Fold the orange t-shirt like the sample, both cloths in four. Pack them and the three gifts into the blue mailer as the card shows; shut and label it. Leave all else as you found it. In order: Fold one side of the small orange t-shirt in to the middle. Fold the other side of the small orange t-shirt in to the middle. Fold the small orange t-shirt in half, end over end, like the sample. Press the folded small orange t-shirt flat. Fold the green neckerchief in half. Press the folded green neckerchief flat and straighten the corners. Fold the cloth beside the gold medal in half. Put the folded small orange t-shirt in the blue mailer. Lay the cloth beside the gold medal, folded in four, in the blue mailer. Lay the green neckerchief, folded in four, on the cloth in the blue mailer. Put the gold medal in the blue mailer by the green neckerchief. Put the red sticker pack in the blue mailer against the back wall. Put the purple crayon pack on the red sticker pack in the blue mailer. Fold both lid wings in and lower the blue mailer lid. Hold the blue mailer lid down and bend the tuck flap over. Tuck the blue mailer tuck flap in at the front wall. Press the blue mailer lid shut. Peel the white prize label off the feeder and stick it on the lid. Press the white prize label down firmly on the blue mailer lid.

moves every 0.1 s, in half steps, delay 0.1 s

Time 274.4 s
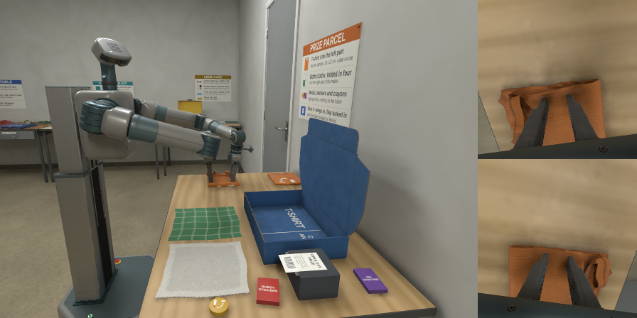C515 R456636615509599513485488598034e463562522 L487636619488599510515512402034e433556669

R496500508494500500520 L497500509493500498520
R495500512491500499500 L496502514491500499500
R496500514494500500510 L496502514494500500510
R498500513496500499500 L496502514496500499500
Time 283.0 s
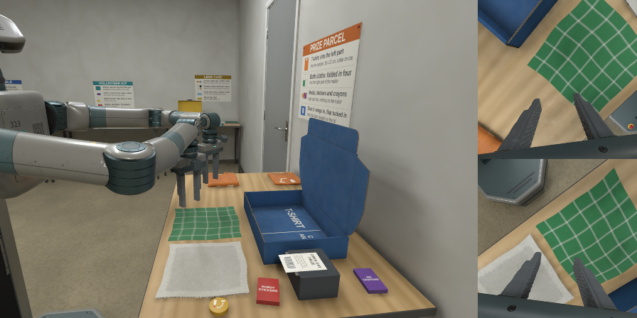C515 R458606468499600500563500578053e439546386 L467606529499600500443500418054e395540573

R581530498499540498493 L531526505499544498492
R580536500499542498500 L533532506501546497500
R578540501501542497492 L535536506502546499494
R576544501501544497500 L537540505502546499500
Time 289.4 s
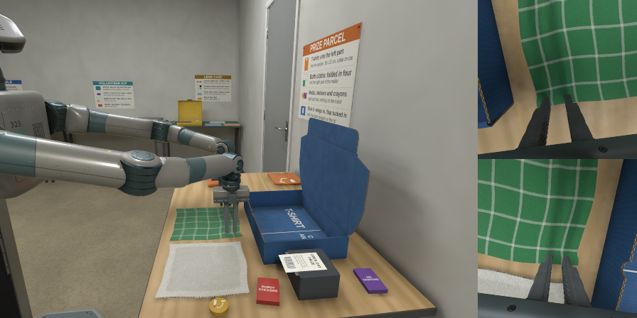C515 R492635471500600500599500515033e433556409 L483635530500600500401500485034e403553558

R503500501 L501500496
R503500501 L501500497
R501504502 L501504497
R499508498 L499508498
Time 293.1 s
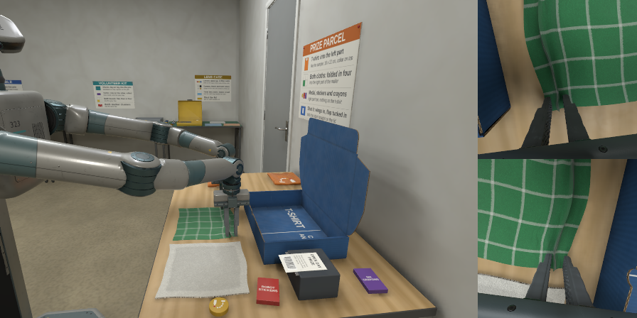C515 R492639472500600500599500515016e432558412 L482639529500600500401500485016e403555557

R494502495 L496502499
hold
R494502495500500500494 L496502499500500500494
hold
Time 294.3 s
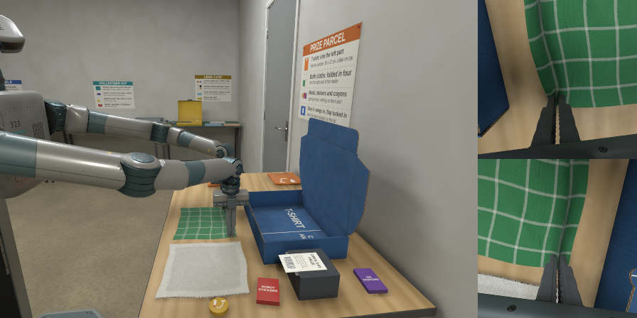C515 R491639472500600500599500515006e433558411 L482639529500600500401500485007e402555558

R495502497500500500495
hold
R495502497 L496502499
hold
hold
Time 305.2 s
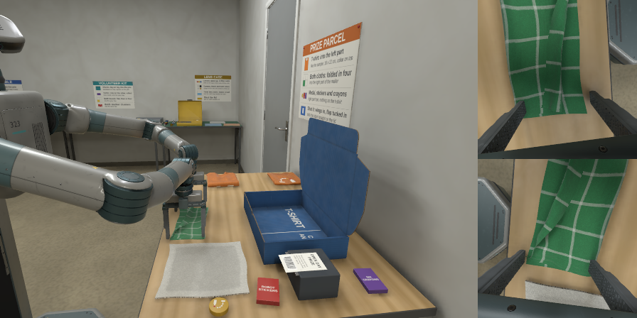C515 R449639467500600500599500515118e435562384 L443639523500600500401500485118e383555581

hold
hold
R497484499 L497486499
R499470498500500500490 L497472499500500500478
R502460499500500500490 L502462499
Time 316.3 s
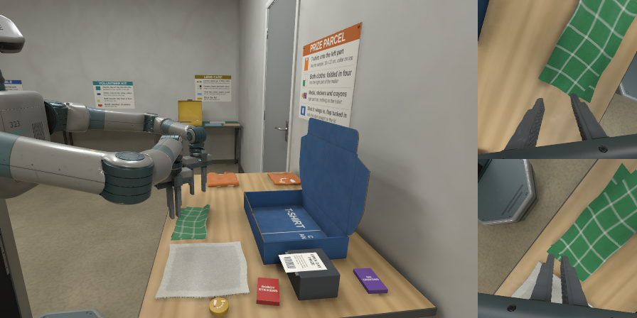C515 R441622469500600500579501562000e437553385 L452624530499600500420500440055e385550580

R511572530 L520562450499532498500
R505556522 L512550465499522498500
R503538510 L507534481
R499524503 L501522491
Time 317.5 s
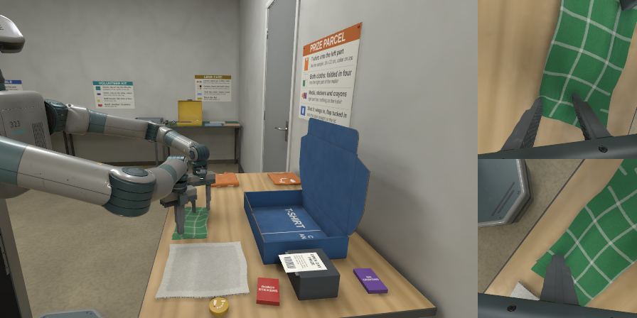C515 R443639474500600500578500562000e435562390 L455639522501600500411500455055e389557574

R499500496 L495500497501502502503
R498500494 L492500496501502502508
R499498490 L492500494
R498498488 L490502495500500500506
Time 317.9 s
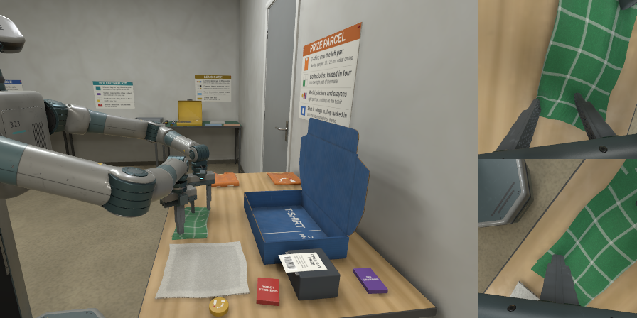C515 R443639474500600500578500562000e435562390 L455639522500600500410500456063e389557574

R498498488 L490500495
R498500488 L490500495500500500505
R498500488 L490500495
R498500488 L490500495500500500506
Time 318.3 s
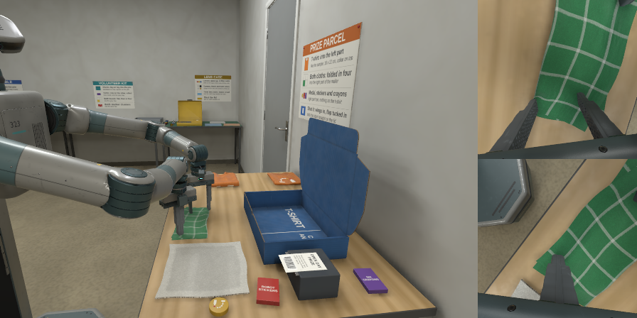C515 R443639472500600500578500562000e435562388 L454639521501600500410501456074e389557575

R498500488 L490500495
R499500490 L490500495500500500503
R499500490
R499498490
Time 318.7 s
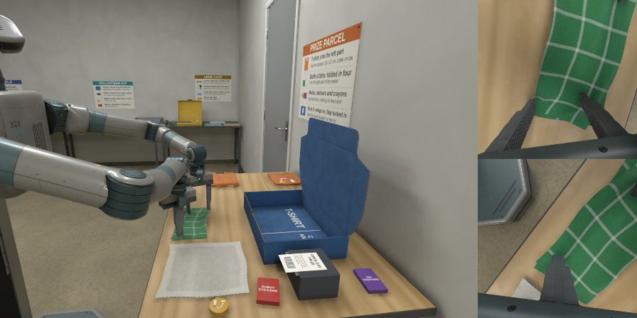C515 R443639471500600500578500562000e435562386 L452639521501600500410501456082e388557575

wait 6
R499500498
hold
hold
R499476496 L495478497
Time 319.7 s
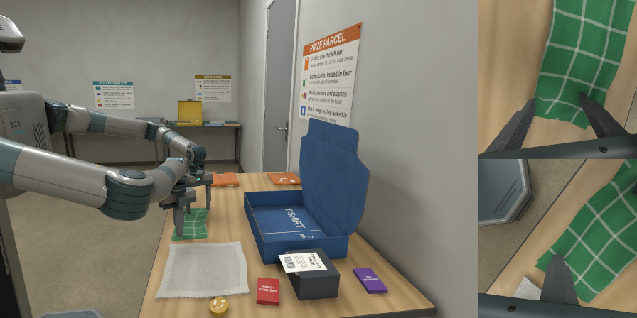C515 R443639470500600500578500562000e435561386 L452639521501600500410501456082e388557575

R499454496500500500510 L497458497501500502497
R501442491502506499508 L500444492500504500500
R505448482500512500513 L503446484500508500494
R513458462500516500500 L509454468500512500500
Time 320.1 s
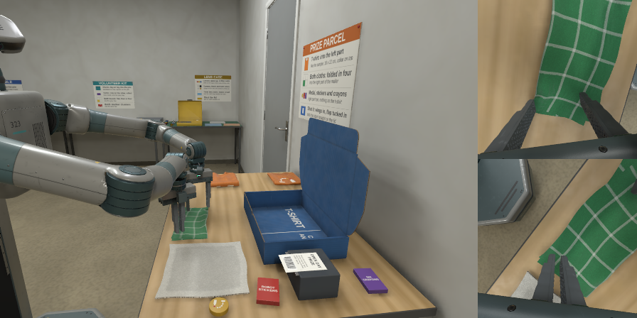C515 R443632469500600500579500561006e436557384 L452633520500600500410500457082e389553576

R521464445500518500514 L517460448500514500500
R528466422500520500500 L525462427500514500491
R537468405500522500521 L531464411500514500492e559482435
R545470390500524500500 L535468397500516500500
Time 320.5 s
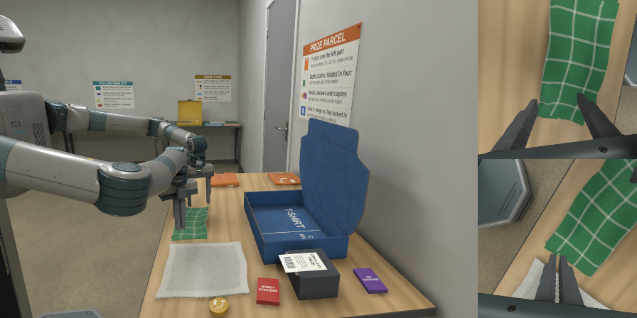C515 R447626460500600500586500552026e437554373 L456626511500600500407500464068e396551569

R548476378500524500508 L537472390500516500496
R549480374500524500500 L534480387500518500500
R551486375500522500505 L532486389500516500497
R550490384500522500500 L529494397500514500500
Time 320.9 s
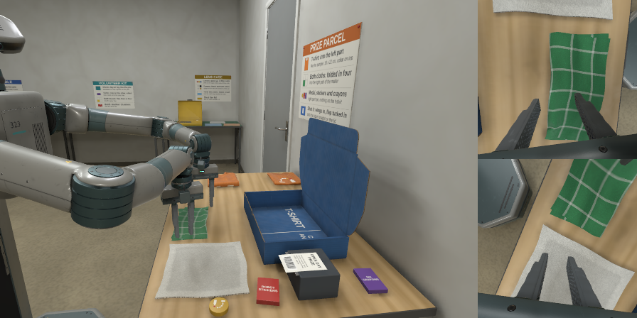C515 R455622439500600501592500539040e434551355 L462622493500600500404500473061e406549555

R546496391500522500503 L524500402500512500496
R542502401498520501500 L519504408499510498500
R540508406498518501503 L516508411499510498500
R539512410498516501500 L513512414499510498500
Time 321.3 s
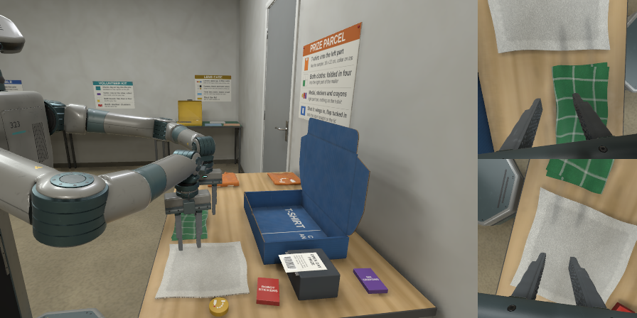C515 R464622421500600501596500527046e429550342 L466622476499600500402500480057e413549540

R540516414499516498500 L509516415499510498495
R540520419499516498500 L508518418499508498500
R537522425499516498504 L505522423500508500500
R535522430500514500500 L505522429500506500500
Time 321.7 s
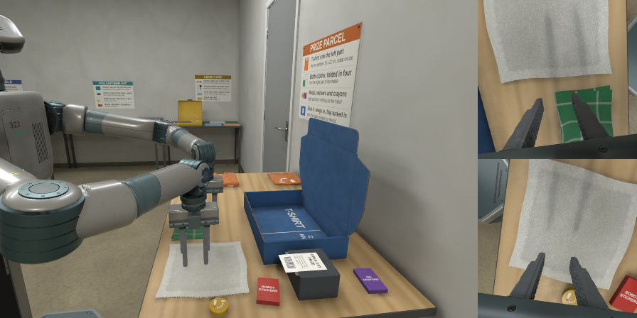C515 R471626405500600501599500517050e425551333 L469626460500600500401500486052e417551528

R529522439500512500500 L503522436500506500500
R518516459 L501514458499504498500
R508508479 L499508477499502498497
L499500496499500498497
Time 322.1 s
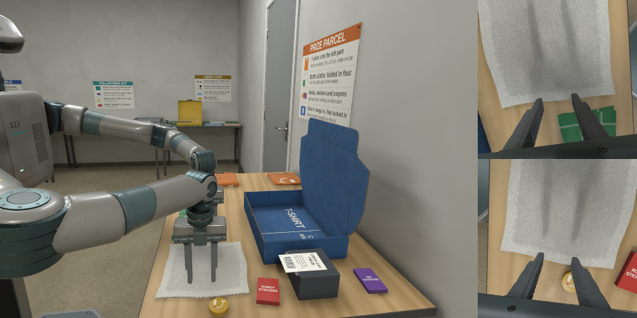C515 R476629396500600501599500512050e423552330 L469629452500600501401500488049e418553519

hold
hold
hold
hold
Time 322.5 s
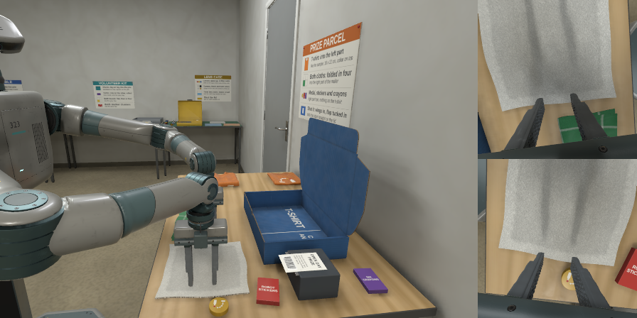C515 R476629396500600501599500512050e423552330 L469629452500600500401500488049e418553519

L496498501
hold
R497496505
R498496507
hold
R497496503
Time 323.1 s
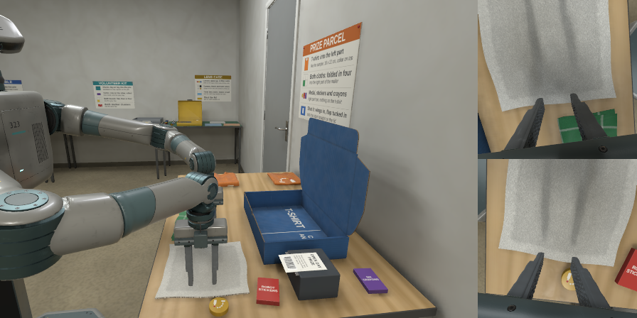C515 R476629397500600501599500512050e423552330 L469629452500600500401500488049e418553520

hold
L498498501
hold
R498502501 L498502501
R499510503 L499510503
R499518503 L499518503
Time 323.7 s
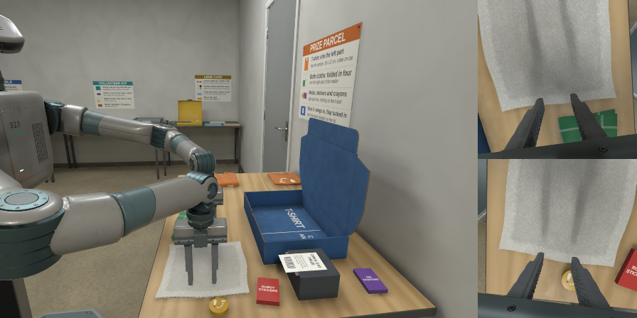C515 R476629397500600501599500512050e423552330 L469629452500600500401500488049e418554519

R499526503 L497526503
R498530501 L496530501
R498532501 L497532503
R498530501 L499530503
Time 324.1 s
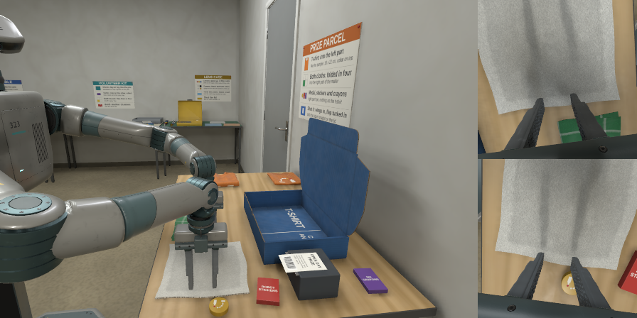C515 R476634397500600501599500512050e423555331 L469634452500600500401500488049e417556519

R498528501 L499528503
R498522501 L498524501
hold
hold
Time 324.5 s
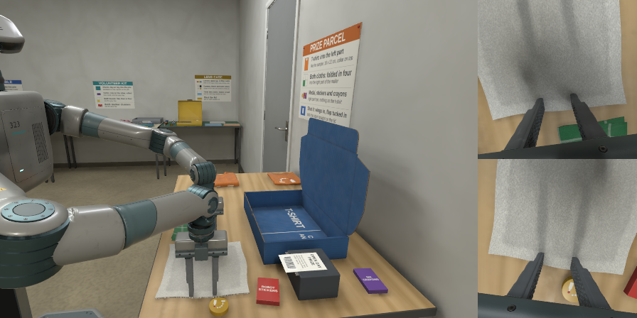C515 R476638397500600501599500512050e423556331 L469638452500600500401500488049e417558518

hold
R499506503498502501492 L497508503500500500494
hold
L499508503
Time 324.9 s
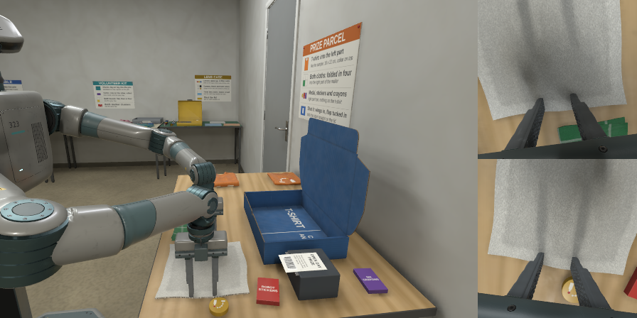C515 R476638397500600500599500511042e423557332 L469638452500600500401500488044e417558518

R496506501500500500500
R496506501500500500495 L499508503500500500493
hold
hold
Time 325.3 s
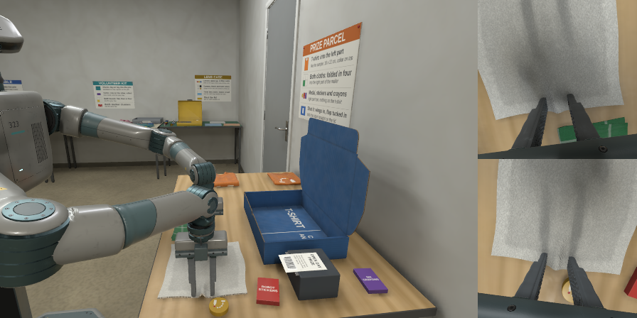C515 R476638397500600500599500511038e423557332 L469638452500600500401500489038e417558518

hold
R498506501500500500494 L499508503500500500494
hold
hold
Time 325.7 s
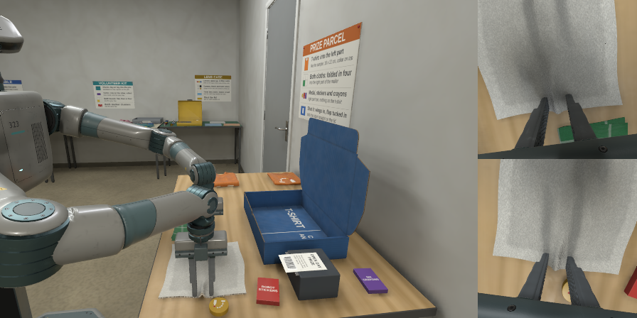C515 R476638397500600500599500511032e423557332 L469638452500600500401500489032e417558518

hold
R498506501500500500494 L497508503500500500494
hold
hold
hold
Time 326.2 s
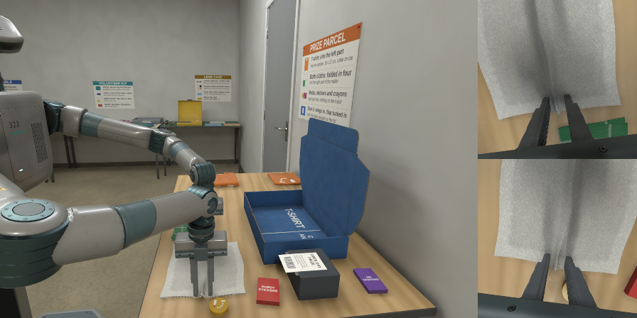C515 R476638397500600501599500511027e423557331 L469638452500600500401500489027e417558518

R498506501500500500494 L499508503500500500494
hold
hold
hold
R498506501498500501493 L497508503500500500493
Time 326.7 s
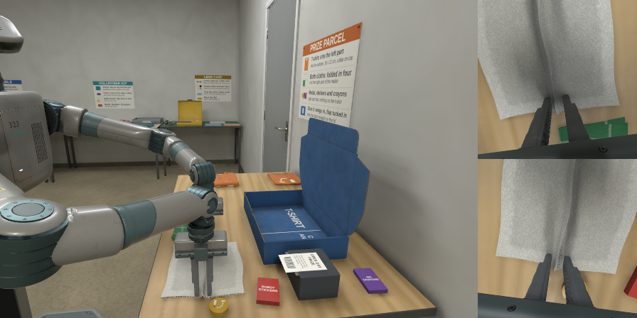C515 R476638397500600501599500511022e423557331 L469638452500600500401500489022e417558518

hold
hold
hold
R496506501500500500494 L499508503500500500494
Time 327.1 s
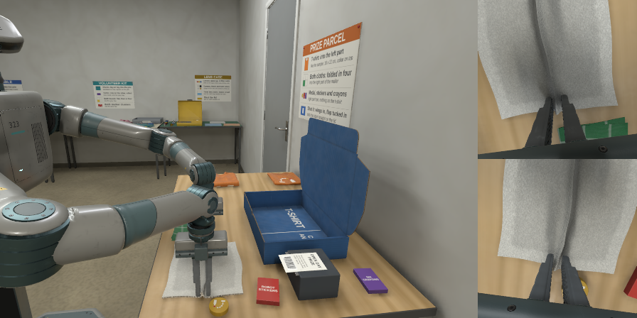C515 R476638397500600500599500511011e423557332 L469638452500600500401500489012e417558518

hold
R496506501500500500496 L499508503501500502495
hold
R498506501
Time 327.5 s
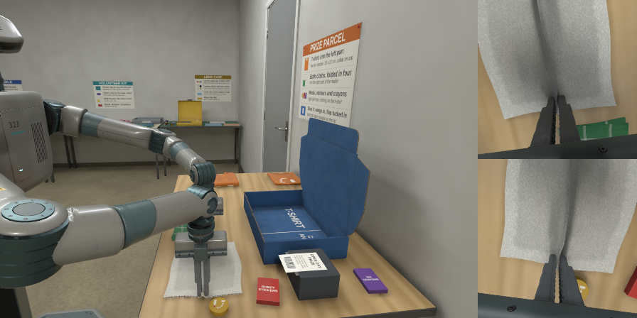C515 R476638397500600500599500511006e423557331 L470638452500600500401500489007e417558518

L497508503
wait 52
R498490501 L497490503500498500500
R498472501500498500500 L497474503
R501454502 L499456504
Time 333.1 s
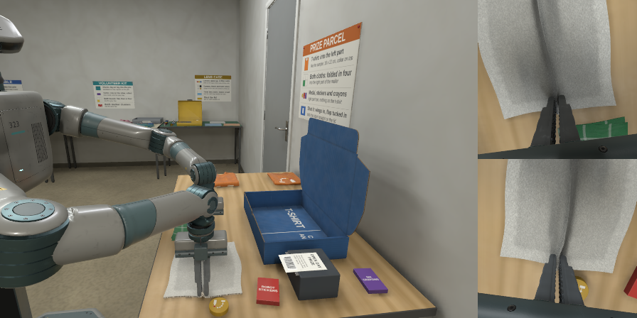C515 R476637397500600500599500511006e423556331 L470637452500600500401500488006e417558518

R503438501500498500500 L501442504500498500500
R503432503500498500500 L501434502
R507432502 L503432503500498500500
R513432502498498501500 L509432501500498500500
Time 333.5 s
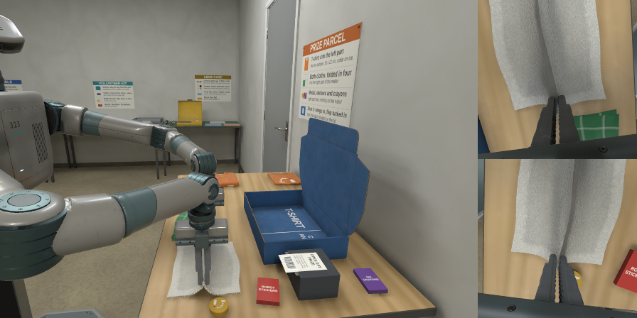C515 R477625397500600501599500513006e424551330 L470626452500600500401500487006e418552519

R518430503 L514430504
R525428505498498501500 L520428504500498500500
R529428506500498500500 L525430507
R536434508e518462526 L531434507500498500500
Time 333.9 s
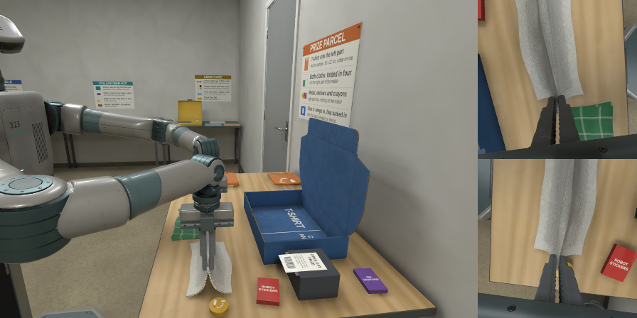C515 R481615398500600500599500514006e426546332 L474616452500600500401500486006e420545519

R540444506499498498500 L536444508501498497500
R547456508500498492500 L543456510502498493500
R551468509502498485500 L545466509502498485500
R554476511504498478500 L552474511502498479500
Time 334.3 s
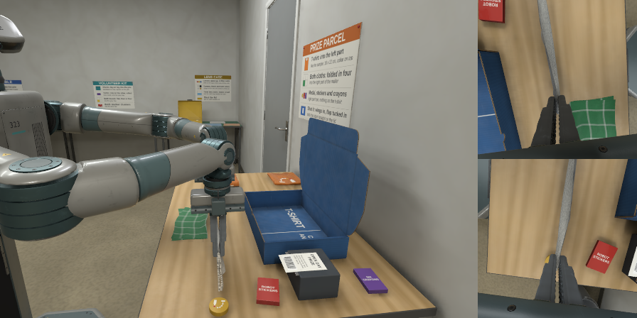C515 R489607399503600501599497515006e428540336 L481607453503600501401503485006e421540516

R551482509504500478500 L550482512504500478500
R535488506501500483500 L534488508503500482490
L518494505
R505496503501500496490
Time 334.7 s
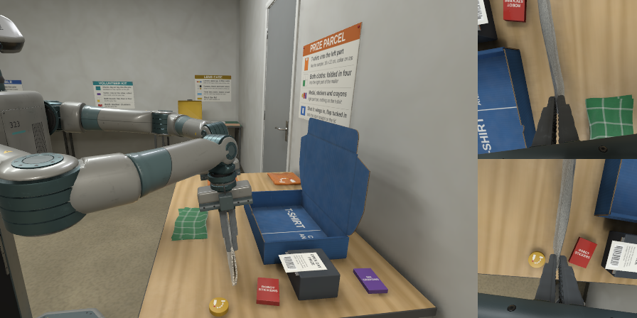C515 R496605400513599502598487515006e429540336 L488605455513599502402513485005e421538516

hold
R498498501
hold
R498498501
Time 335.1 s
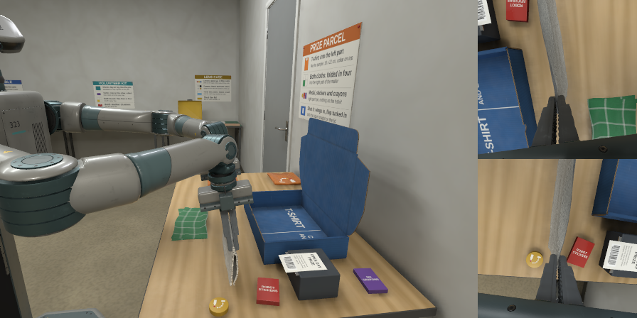C515 R496605400514599503598486515005e428540336 L488605455514599502402514485005e421538516

hold
hold
hold
hold
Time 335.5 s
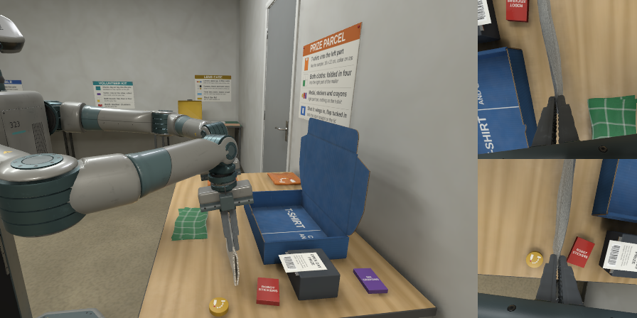C515 R496605400514599503598486515005e428540336 L488605455514599502402514485005e421538516

L495498506
hold
hold
hold
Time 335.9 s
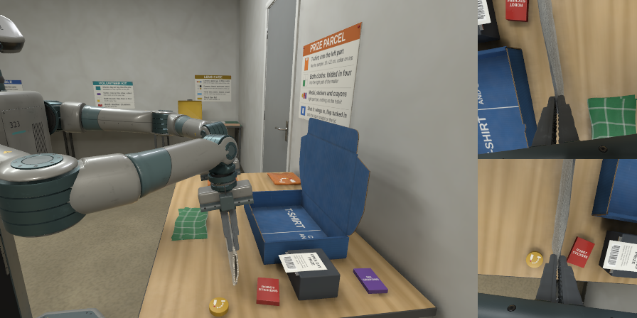C515 R496605400514599503598486515005e428540336 L488605455514599502402514485005e421538517

hold
hold
hold
hold
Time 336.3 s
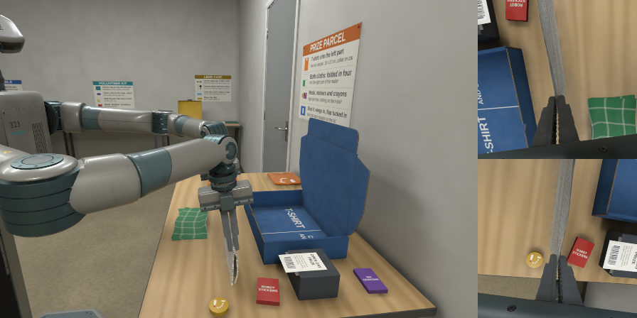C515 R496605400514599503598486515005e428540336 L488605455514599502402514485005e421538517

hold
hold
hold
hold
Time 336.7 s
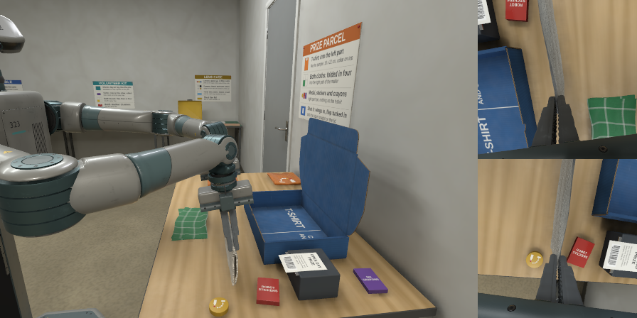C515 R496605400514599503598486515005e428540336 L488605455514599502402514485005e421538517

hold
hold
hold
R496500501499500498500 L497500503
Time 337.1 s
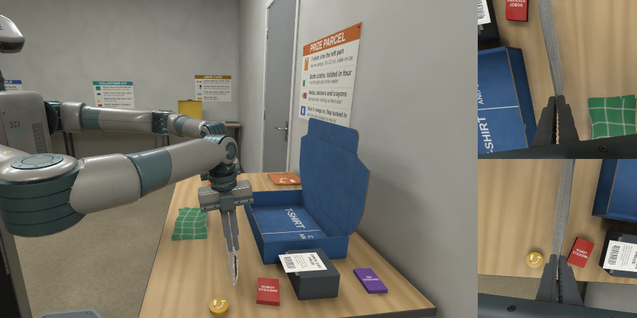C515 R496605400514599503598486515005e428540336 L488605455514599502402514485005e421538517

R494508500500500494500 L494508502501500496500
R490520501501500489500 L490520503503500489500
R487528500502500485500 L486528502503500484500
R484532501501500483500 L482532503503500482500
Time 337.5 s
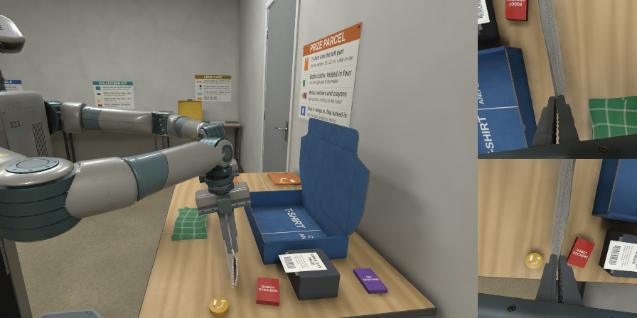C515 R495609400519598503597480515005e427542333 L487609455520598503403520485005e420539519

R481534500503500482500 L480534502501500483500
R477534499503500482500 L477536499503500482500
R474536498503500482500 L473536500503500482500
R472534496502500480500 L468534497503500482500
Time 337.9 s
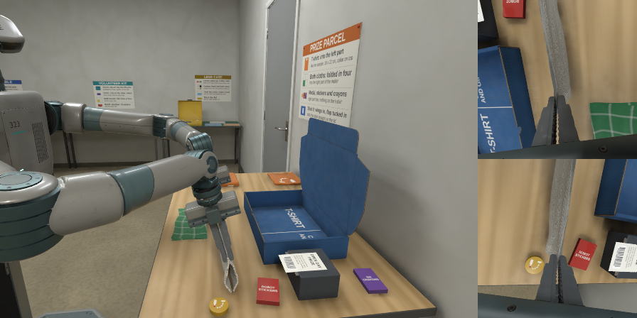C515 R491615399529596505595471514004e423546328 L483615455530595505406530486005e419543524

R465534496502500480500 L465532496503500482500
R463532497502500480500 L463534497502500480500
R461532495502500480500 L461534497502500480500
R461532495502500480500 L460534498502500480500
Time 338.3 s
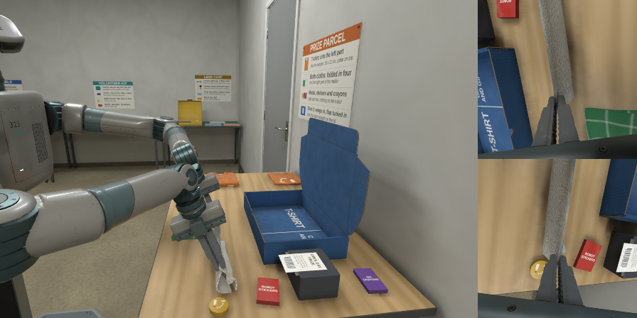C515 R486620399538592506591461514004e418550322 L478620454539592506409539486005e417547527

R459532496502500480500 L460532498503500482500
R459532496503500482500 L460532498503500484500
R461530495503500482500 L461530495503500484500
R461530495503500484500 L461530495503500484500
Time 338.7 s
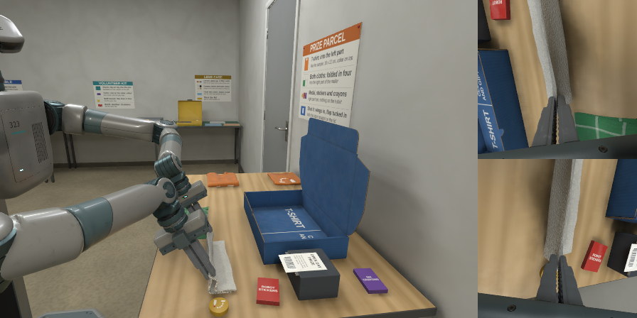C515 R480626398548588507587452513004e413555316 L471626453548588507413548487005e416552529

R461526495502500485500 L461528495503500484500
R463524495502500485500 L463524497503500484500
R463522497502500485500 L463522497502500487500
R465520496502500487500 L463520497502500487500
